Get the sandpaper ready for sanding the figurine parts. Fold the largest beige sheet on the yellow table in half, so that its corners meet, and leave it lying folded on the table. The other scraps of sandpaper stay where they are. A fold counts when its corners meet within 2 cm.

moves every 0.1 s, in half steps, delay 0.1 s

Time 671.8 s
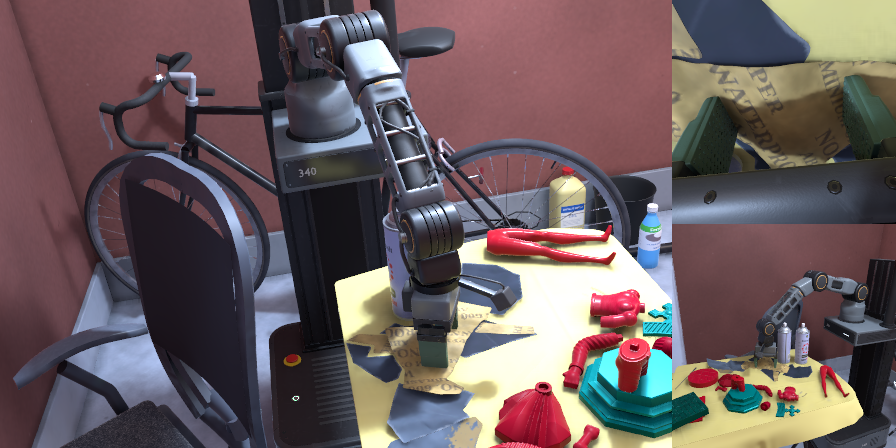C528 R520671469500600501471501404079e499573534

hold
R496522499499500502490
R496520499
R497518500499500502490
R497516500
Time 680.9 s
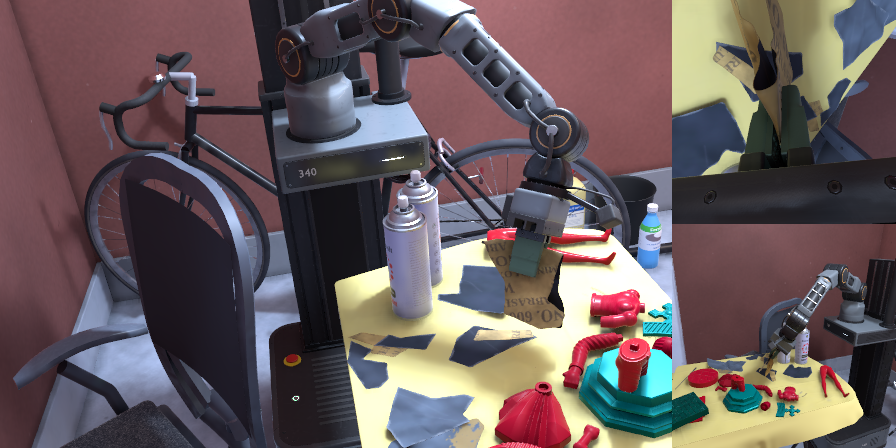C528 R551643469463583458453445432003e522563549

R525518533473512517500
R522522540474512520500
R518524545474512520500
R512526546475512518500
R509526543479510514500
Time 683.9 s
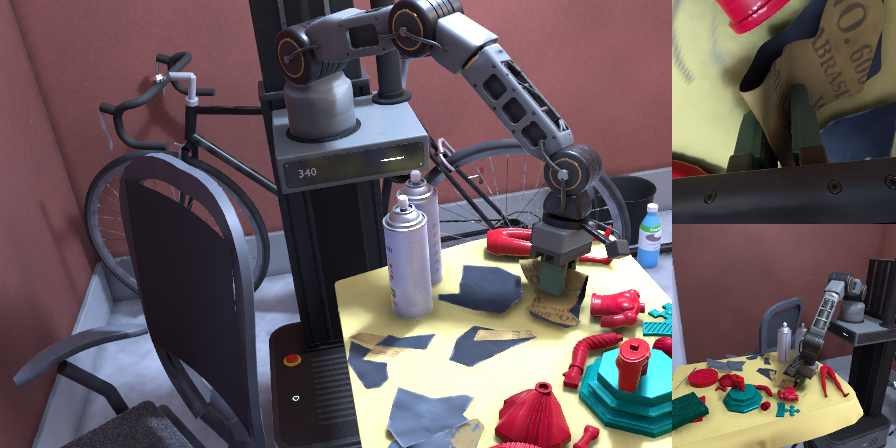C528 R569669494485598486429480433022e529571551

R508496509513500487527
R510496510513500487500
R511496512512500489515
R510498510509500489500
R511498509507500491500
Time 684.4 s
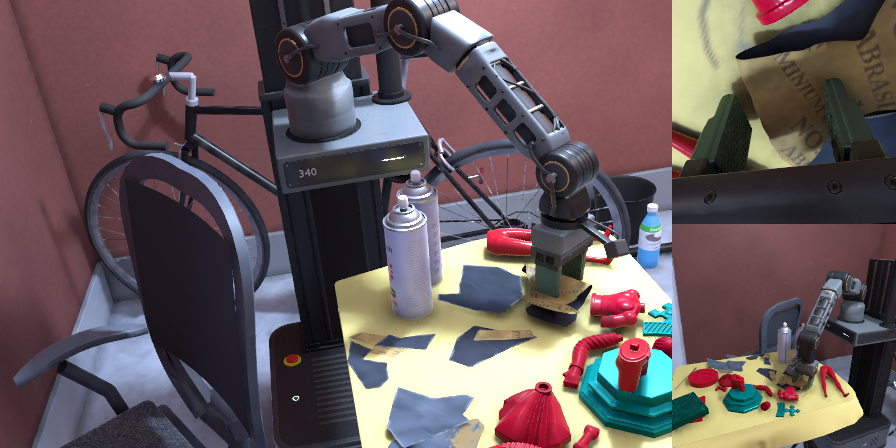C528 R571668496496600496427494432059e527570550

R508500506505500494500
R506500505
hold
R502498501
R499488502
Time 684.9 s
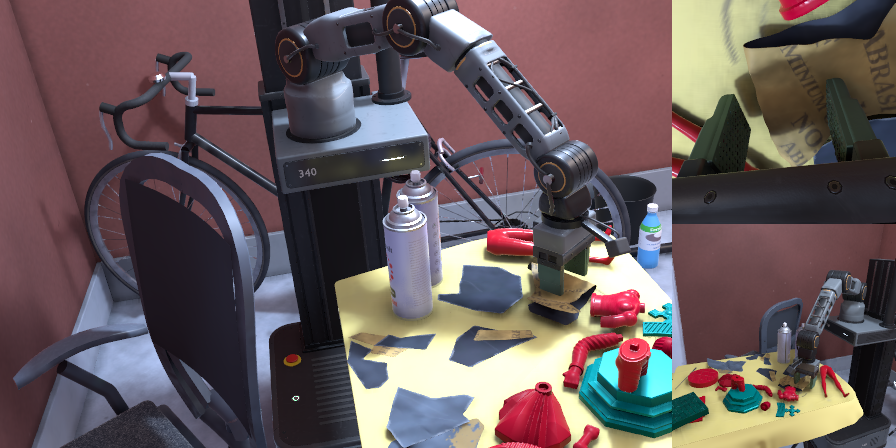C528 R573668498500600500427500432059e527570550

R499474504
R499462504
R499456504
R499456504
R499462504
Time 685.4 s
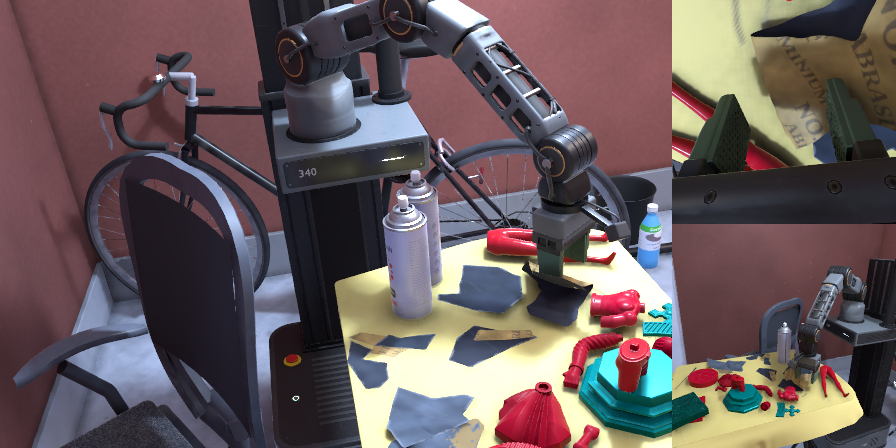C528 R573659499500600500427500432059e526562552

R498470503
R499478502
R499488502
hold
hold
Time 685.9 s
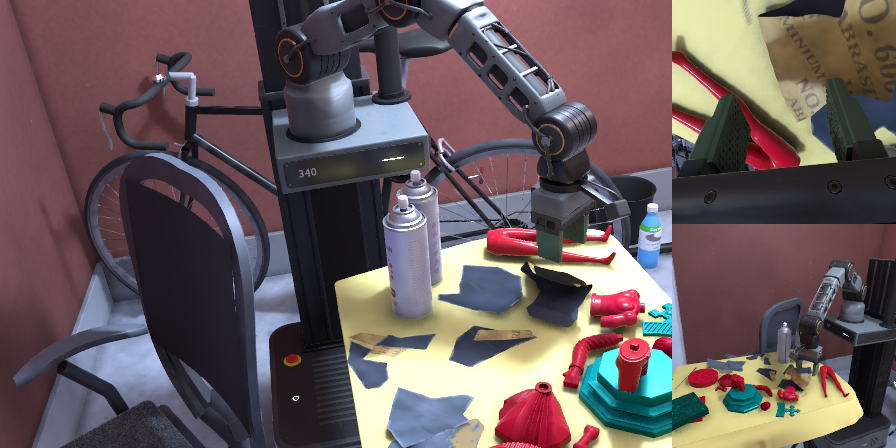C528 R573653500500600500427500432059e525559553

hold
R498502503500500500460
R497504508500500500460
R494506511500500500460
R491508511
R493510509
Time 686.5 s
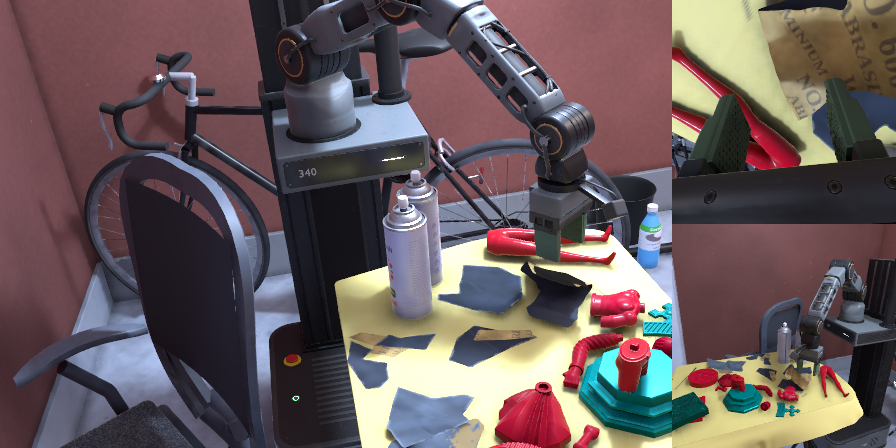C528 R572654502500600500427500432055e524557554

R493510509500500500460
R495512509500500500460
R495512506500500500467
R498514503
R499514502
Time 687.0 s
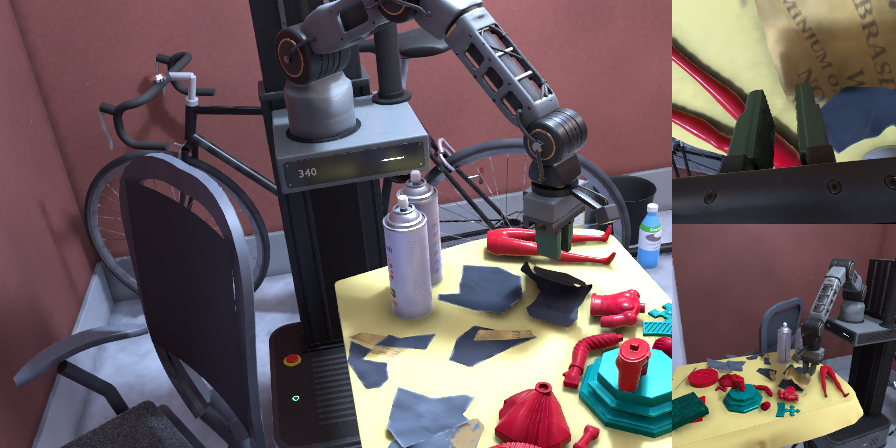C528 R570657504500600500427500432015e524557554

R499514502
R499516502
R500520500
R500524500
R500526500
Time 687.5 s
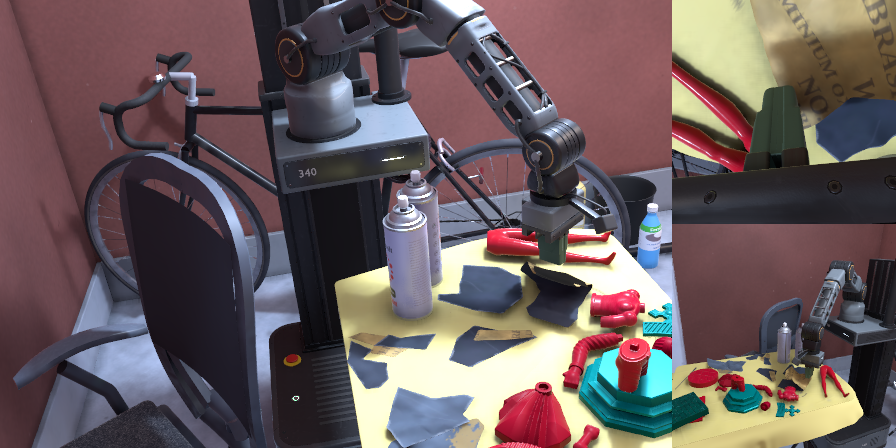C528 R570661504500600500427500432000e525560553

R499528502
R500526500
R500526500
R498526499
R498522499
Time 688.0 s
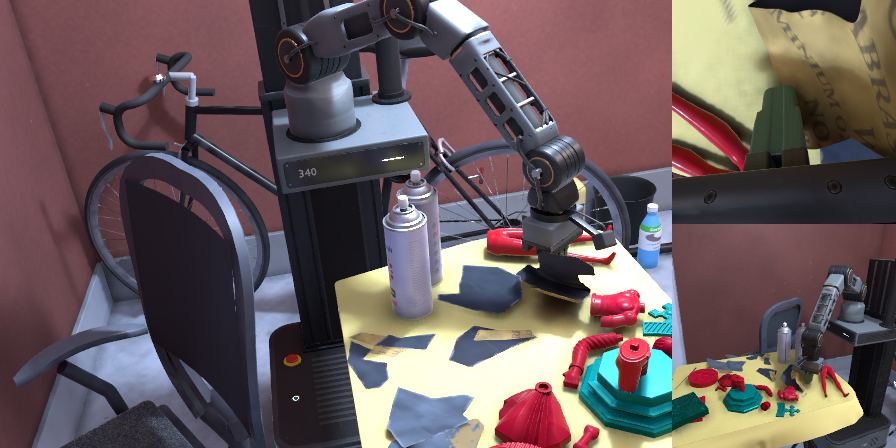C528 R570669504500600500427500432000e526564552

R500520500
R499520502
R499520502
hold
hold
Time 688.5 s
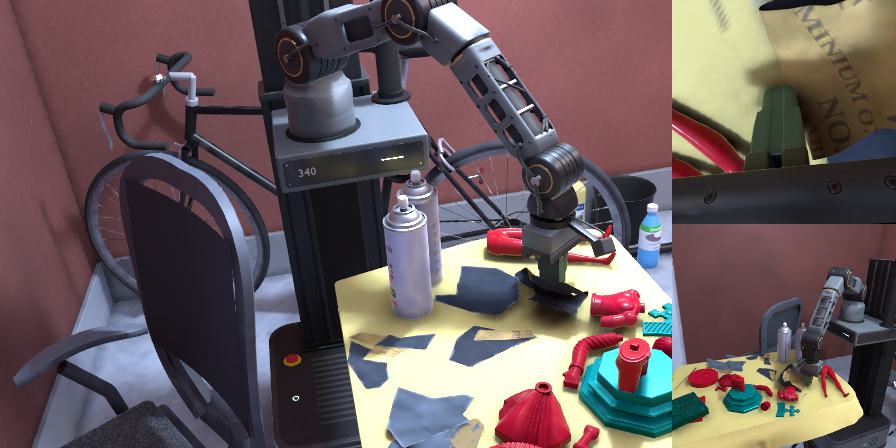C528 R570671504500600499427499432000e527566551

R499510502
R499498502
R499486502
R500474500502498501512
R500464497500496500500
R498460496500492500530
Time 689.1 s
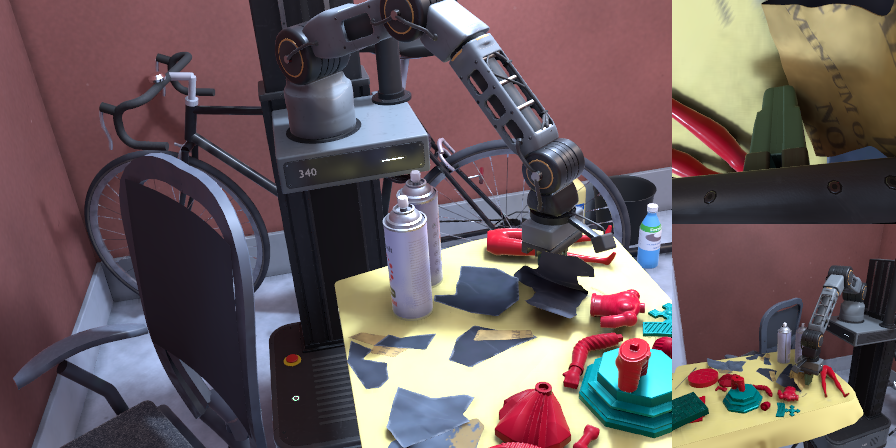C528 R570668504500600500427500431000e526564552

R495460493500490500500
R493462489500488500500
R490468487500488500500
R487474484500490500500
R489482488502492501500
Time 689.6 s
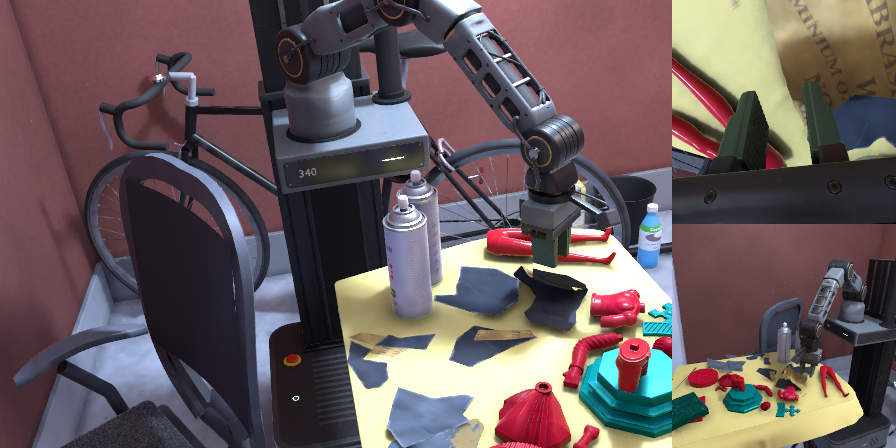C528 R569658501500600499434500425030e524558553

R495490491500494500500
R497496495
hold
hold
hold
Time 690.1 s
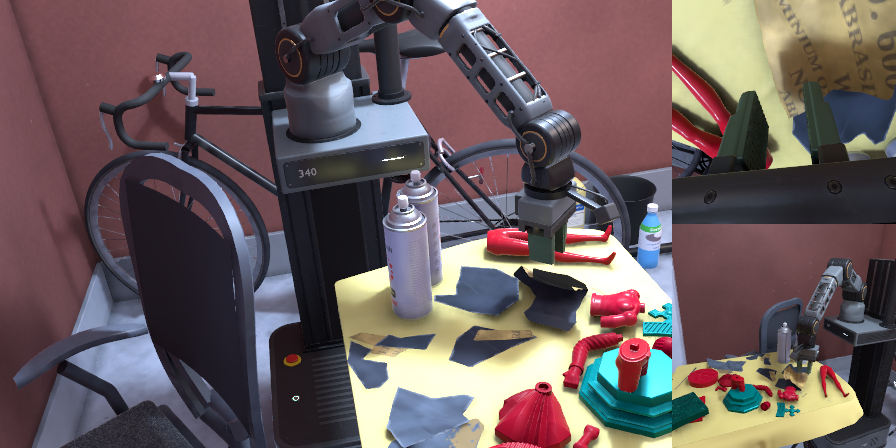C528 R567655499500600500437500422030e522557552

R494506501
R488514498500502500500
R490520497
R494522498
R498524499
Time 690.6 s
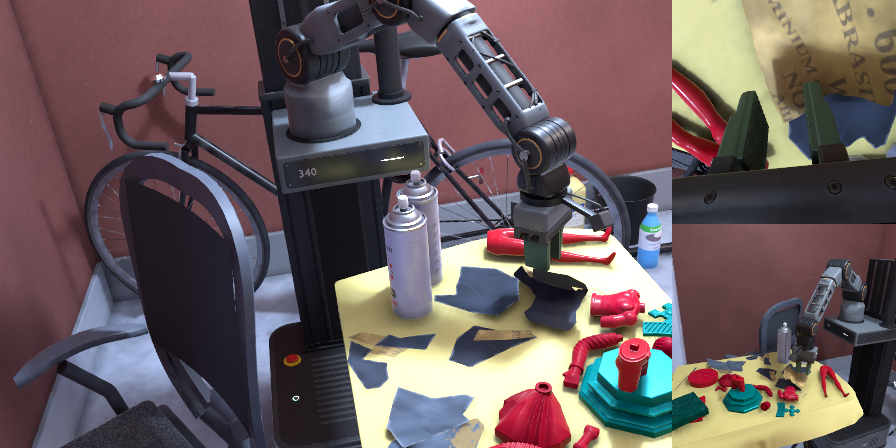C528 R565658499500600500437500423030e522558552

R498526499
R498526499
R498524499
R500524500
R500524500
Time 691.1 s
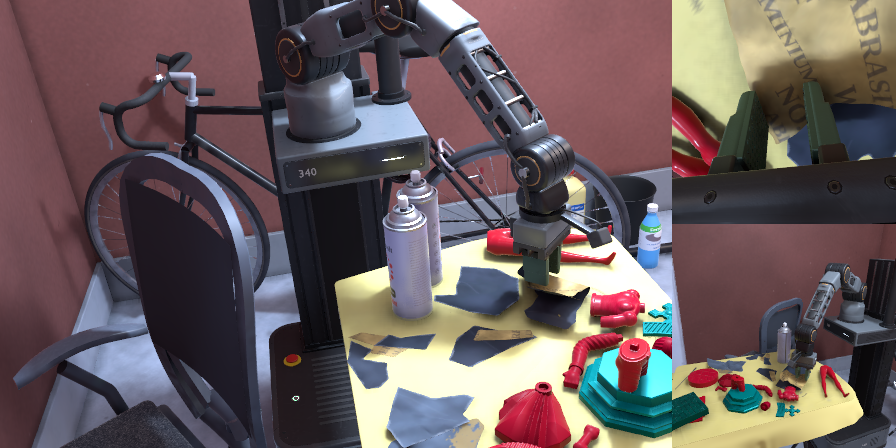C528 R565665499500600500437500423030e523562550

R500522500
R500522500
R500522500
R499522502
R500520500
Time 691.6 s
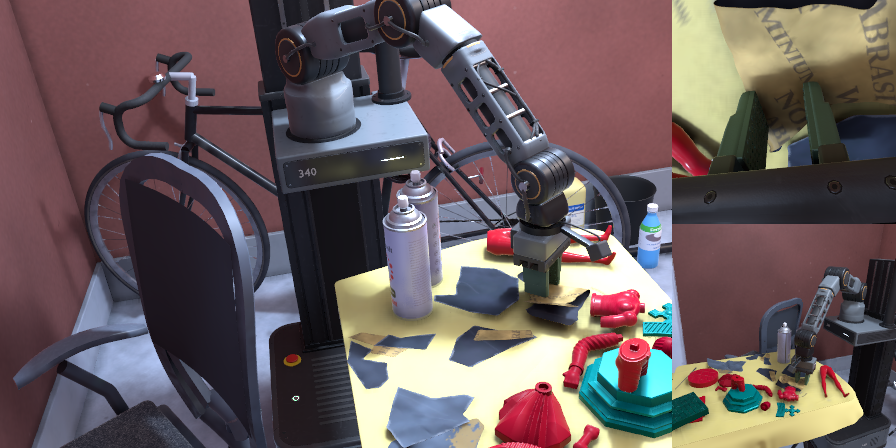C528 R565670499500600499437500423030e524566549

R499522502
R499522502
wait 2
R499514502
R499502502
R499490502
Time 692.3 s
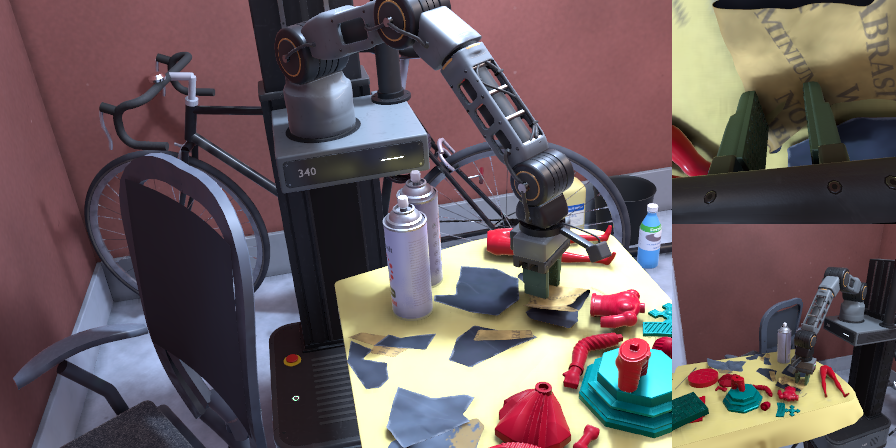C528 R565671499500600499437500422030e524567549

R500478500
R501468498
R504462498
R511462493
R514464488
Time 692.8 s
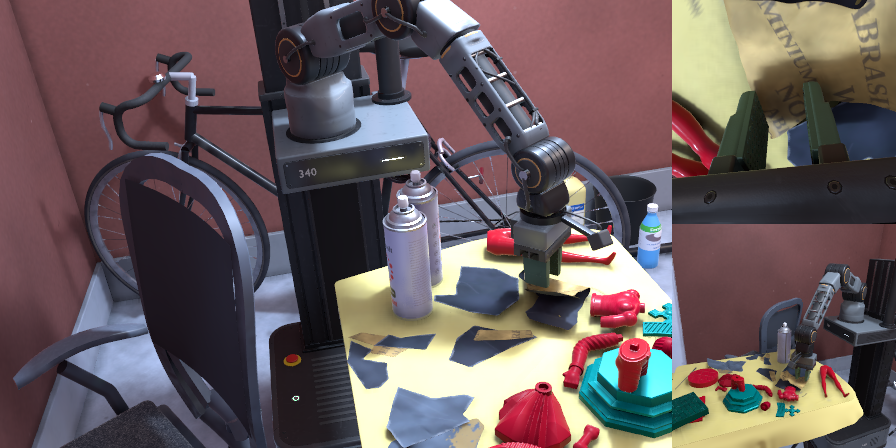C528 R565664499500600499437500423030e523562550

R522468482
R525474479
R525486479
R523494480
R518500484
